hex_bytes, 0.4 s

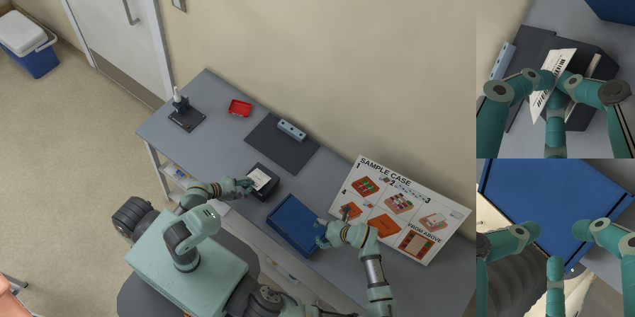R 311 1386 469, -38 85 37, 61 53 -59, 35, tips 0 -24 146, 22 13 147, -23 13 147. L 58 1408 665, 84 42 35, 25 28 -93, 0, tips 0 8 146, 8 -5 146, -5 -3 146. Base. Camera 1533, 1 87 49, 100 -1 0

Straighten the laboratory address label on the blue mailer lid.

8017CB880800800800ED58008CB7D073578A7B28CB78A7B2A128AA89C4D090F98BFFF800800800800800800800800800800800800
